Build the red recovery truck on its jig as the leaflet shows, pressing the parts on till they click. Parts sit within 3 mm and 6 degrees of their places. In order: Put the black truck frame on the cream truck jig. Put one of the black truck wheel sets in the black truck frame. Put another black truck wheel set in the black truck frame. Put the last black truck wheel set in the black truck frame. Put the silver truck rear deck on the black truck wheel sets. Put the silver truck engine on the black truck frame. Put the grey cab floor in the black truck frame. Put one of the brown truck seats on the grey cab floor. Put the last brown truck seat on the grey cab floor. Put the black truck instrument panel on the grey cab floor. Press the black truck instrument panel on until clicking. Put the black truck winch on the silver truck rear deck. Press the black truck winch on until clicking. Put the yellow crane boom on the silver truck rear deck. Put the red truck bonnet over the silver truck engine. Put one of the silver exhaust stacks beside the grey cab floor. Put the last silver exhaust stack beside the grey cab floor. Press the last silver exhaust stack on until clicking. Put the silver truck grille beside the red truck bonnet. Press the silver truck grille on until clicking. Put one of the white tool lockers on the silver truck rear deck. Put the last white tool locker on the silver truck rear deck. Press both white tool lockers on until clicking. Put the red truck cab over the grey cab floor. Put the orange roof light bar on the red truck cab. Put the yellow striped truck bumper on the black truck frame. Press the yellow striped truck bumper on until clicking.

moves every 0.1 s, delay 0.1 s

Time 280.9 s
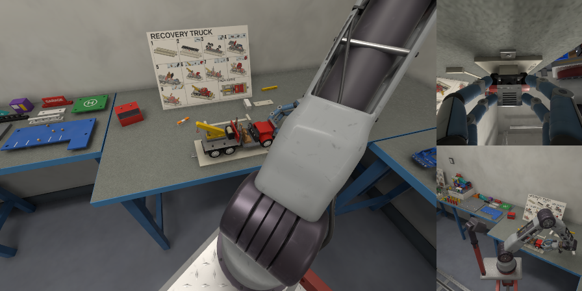C548 R547608363416549478525500403055t518464647i518535647m482530648r482471648e564502331

R499508500
R500507500
R500505500
hold
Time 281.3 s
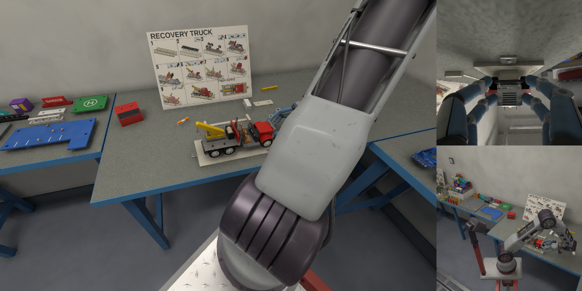C548 R546611363416549478525500403055t518464647i518535647m482530648r482471648e564504332

hold
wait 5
R500501500
R500502500
hold
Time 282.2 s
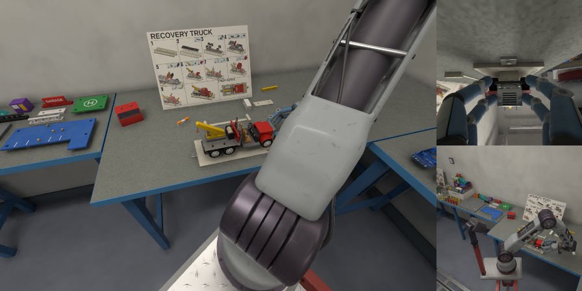C548 R546611363416549478525500403055t518464647i518535647m482530648r482471648e565504333

hold
Rm500506500r500494500
Rm500509500r500491500
Rm500509500r500491500
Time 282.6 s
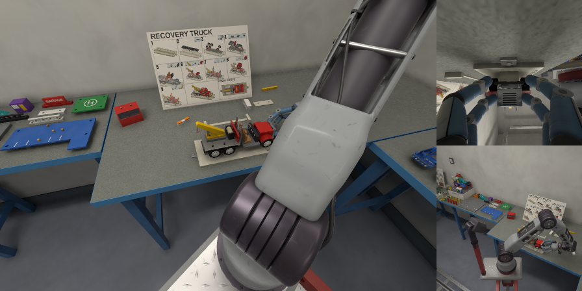C548 R547611363416549478525500403055t518464647i518535647m482530648r482470648e565504333

hold
Rm500501499r500499499
Rm500498499r500501499
Rr500502499
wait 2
R501495500
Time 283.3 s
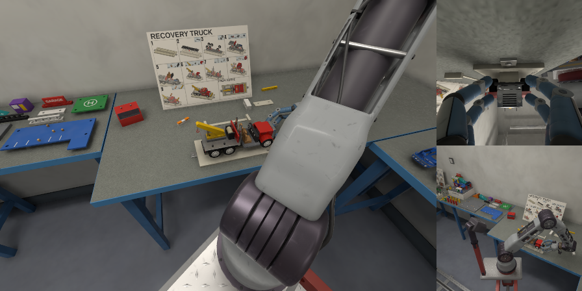C548 R546612363416549478525500403055t518464647i518535647m482537647r482464647e565504333

R502489501
R503485501
R503485501
R502489500
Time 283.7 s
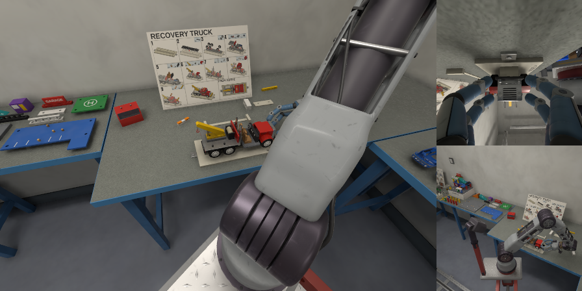C548 R547608363416549478525500403055t518464647i518535647m482536647r482464647e564503331

hold
hold
hold
R500498500501500495500t500504500i500496500m500496500r500504500
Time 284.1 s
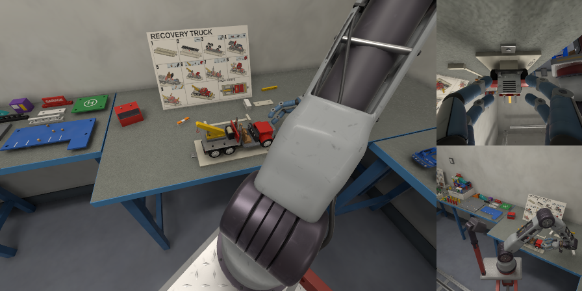C548 R548605363416549478525500403055t518464647i518535647m482536647r482464647e563501330

R500496500503500489500t500507500i500493500m500492500r500507500
R499494500504500485500t500510500i500490500m500490500r500510500
R499495500504500484500t500511500i500488500m500488500r500511500
R498495499504500484500t500511500i500489500m500489500r500512500
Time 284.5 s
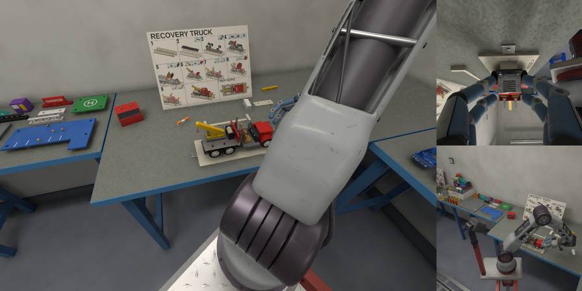C548 R548604363424562480525500403040t518472647i518528647m482529647r482471647e558496326

R498494500505500485500t500509497i500487496m500486496r500513496
R498495500504500485500t500501500i500499500m500498500r500501500
R499495500504500485500t500501500i500499500m500499500r500501500
R498496499504500485500t500507498i500491497m500490497r500509497
